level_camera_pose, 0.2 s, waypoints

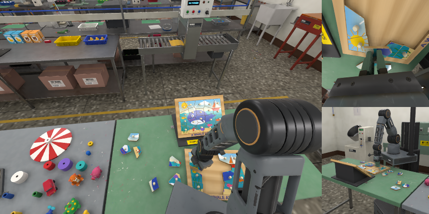R 193 702 251, -1 100 0, 37 1 -93, 11. Base. Camera 776, 0 74 68, 100 0 0
R548675313499600500537501407011 B500500500

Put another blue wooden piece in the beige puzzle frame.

R551678312500600500537500407000
